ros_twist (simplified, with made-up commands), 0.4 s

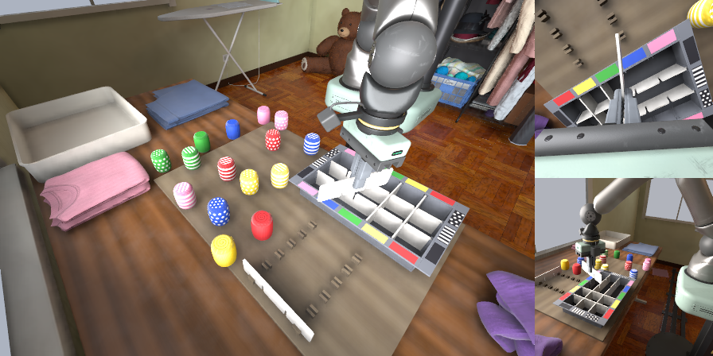R 508 260 127, 1 0 -100, -42 -91 0, 2. Camera 862 387 450, -49 -53 -69, -73 69 -1

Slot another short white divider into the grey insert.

twist: {linear: {x: -0.142, y: -0.017, z: -0.041}, angular: {x: 0.00, y: 0.00, z: 0.94}}
gripper: {position: 0.000}
